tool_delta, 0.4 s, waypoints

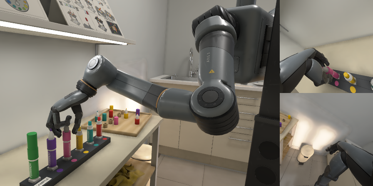R 446 76 1306, 0 100 1, -70 0 71, 96, tips 17 -13 122, 29 106 123, 6 107 125, -18 107 121. L -221 240 593, 0 100 1, 94 -1 35, 29, tips 17 -24 123, 26 -70 124, 6 -69 125, -13 -40 67. Base. Camera 358, 1 18 98, 100 -4 0

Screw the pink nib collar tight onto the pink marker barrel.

R500500500500501499500 L501500501500499453499t500500500i500500500m500500500r500500500 B500500500
